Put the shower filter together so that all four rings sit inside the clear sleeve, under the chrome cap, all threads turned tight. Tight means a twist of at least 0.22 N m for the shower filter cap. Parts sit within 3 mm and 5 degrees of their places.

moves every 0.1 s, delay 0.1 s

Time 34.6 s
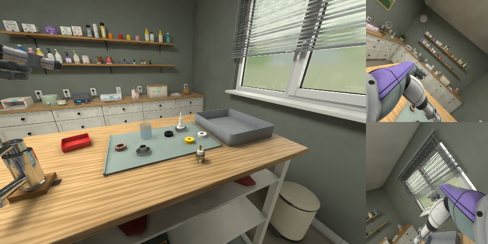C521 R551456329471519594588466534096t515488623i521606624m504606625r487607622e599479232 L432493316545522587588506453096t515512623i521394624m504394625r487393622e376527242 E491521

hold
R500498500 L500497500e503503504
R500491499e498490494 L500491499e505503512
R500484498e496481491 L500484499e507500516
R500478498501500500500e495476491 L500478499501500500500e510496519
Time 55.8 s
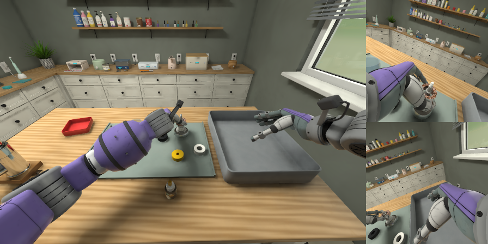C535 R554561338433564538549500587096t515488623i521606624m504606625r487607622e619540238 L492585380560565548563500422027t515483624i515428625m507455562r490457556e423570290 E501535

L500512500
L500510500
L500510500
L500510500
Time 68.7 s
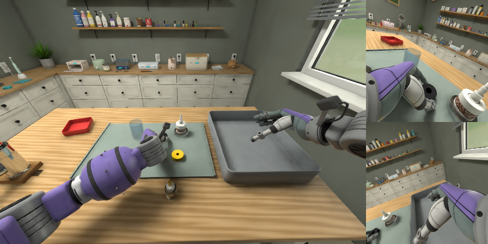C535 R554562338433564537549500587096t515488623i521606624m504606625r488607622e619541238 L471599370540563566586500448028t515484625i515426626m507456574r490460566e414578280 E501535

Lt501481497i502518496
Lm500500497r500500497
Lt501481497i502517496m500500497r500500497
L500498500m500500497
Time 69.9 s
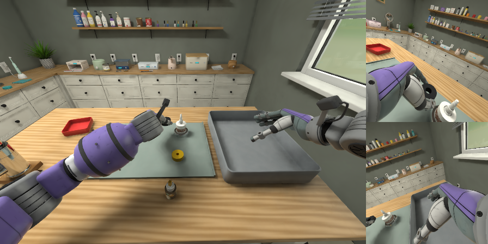C535 R554562338433564537549500587096t515488623i521606624m504606625r487607622e619541238 L476579376550563559576500436027t515483624i515427626m507456564r490458557e414568287 E501535

L511474516500512500500t500487498i501513497
L508482511500508500500t501485498i502514497r500499500
L504490506501504500500t501487498i502512498
Lt501492499i501508499
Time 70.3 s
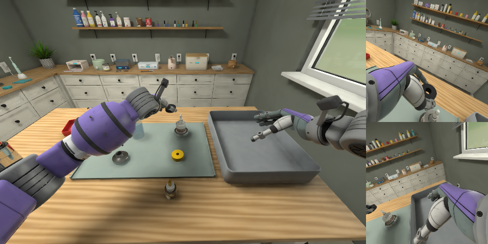C535 R554562338433564537549500587096t515488623i521606624m504606625r488607622e619541238 L482568383560564549564500423027t515483624i515428625m507455563r490457556e416561292 E501535

L500501500
hold
L500500500
hold
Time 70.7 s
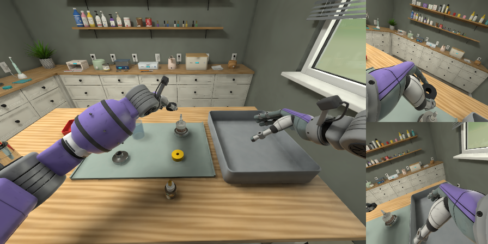C535 R554562338433564537549500587096t515488623i521606624m504606625r488607622e619541238 L482567383560563549563500422027t515484624i515427626m507455563r490457556e416561292 E501535

hold
L510501497e503498502
L520503493
L524507492
L523514492
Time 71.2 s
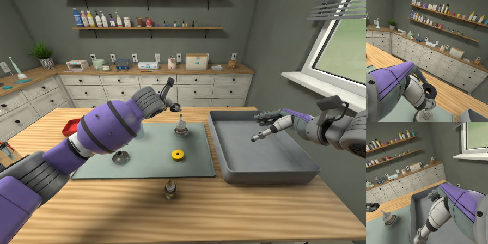C535 R554562338433564538549500587096t515488623i521606624m504606625r488607622e619541238 L486567382560563549563500422027t515484624i515427626m507455563r490457556e418561293 E501535

L514521495
L505525498500501500500
L501522500
L500516500
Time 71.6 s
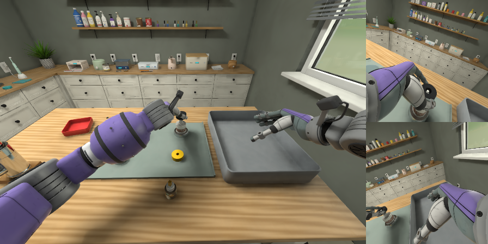C535 R554562338433564537549500587096t515488623i521606624m504606625r488607622e619541238 L493577380560563548563500422027t515484624i515427626m507455563r490457556e422566292 E501535

L500511500e499502499
L500510500
L500510500
L500510500
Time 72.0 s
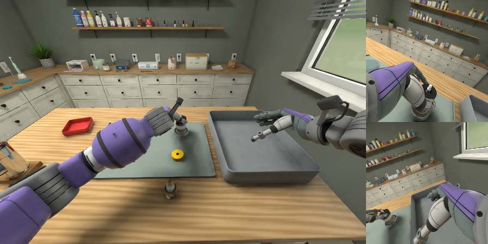C535 R554562338433564537549500587096t515488623i521606624m504606625r488607622e619541238 L493582380560563548562500422027t515484624i515427626m507455563r490457556e422568291 E501535

L500506500
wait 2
Lt500490499i501510498
Lt500488498i501512497
Lt500486498i501514497
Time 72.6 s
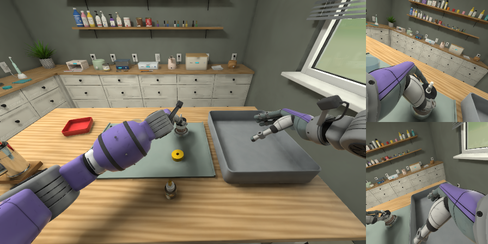C535 R554562338433564537549500587096t515488623i521606624m504606625r488607622e619541238 L493584380560563548562500422027t515483624i515427626m507455563r490457556e422569290 E501535

Lt500484497i501515497
Lt500483497i502516497
Lt500486498i502513498
L499500500t500496499i501505499
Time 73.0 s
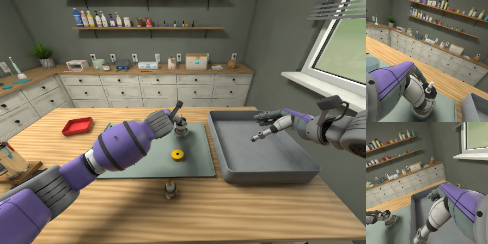C535 R554562338433564537549500587096t515488623i521606624m504606625r488607622e619541238 L493584380560563548562500422027t515483624i515428625m507455563r490457556e422569290 E501535

L499500499t500501500i500499500
L499500499t500502500
L497499498t500502500i500498500
L491493493t500502500i500498500
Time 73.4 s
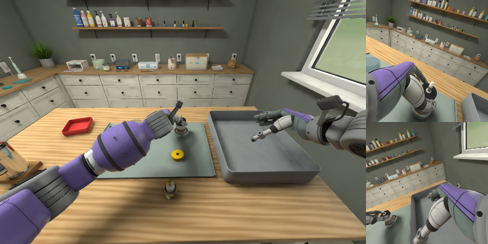C535 R554562338433564537549500587096t515488623i521606624m504606625r488607622e619541238 L492584379560563548562500422030t516485624i515426625m507455563r490457556e422569290 E501535

L485487486t500505500i500493500m500501502r500501501
L481487474500503500500t500510500i500488500m500501505r500501505e471496488
L481492464499507500500t500507500m500502507r500503507e463496481
L486501457499511501500m500501507r500502507e462498476
